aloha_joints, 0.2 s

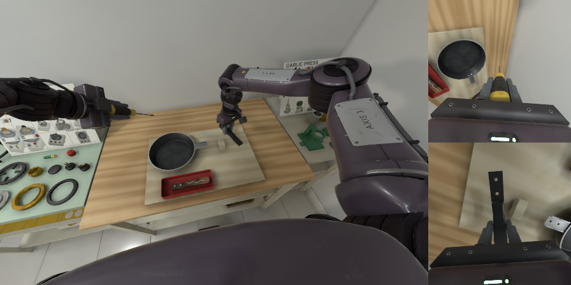R joints 97 23 -116 69 -71 14 111, 588 -173 88, 0 0 -100, -43 90 0, 29. L joints 134 72 -125 119 -46 5 42, 551 214 307, 58 -41 -71, 77 0 63, 29. Torso joints 730. Base. Camera 129 -13 632, 58 -12 -80, -19 -98 0
[2.344, 1.253, -2.176, 2.078, -0.804, 0.087, 0.738, 0.26, 1.696, 0.407, -2.016, 1.197, -1.234, 0.244, 1.929, 0.26, 0.730, 0.000, 0.000, 0.000]

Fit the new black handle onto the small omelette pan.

[2.346, 1.255, -2.175, 2.079, -0.805, 0.088, 0.738, 0.00, 1.741, 0.381, -2.094, 1.221, -1.182, 0.298, 1.634, 0.00, 0.729, 0.000, 0.000, 0.000]
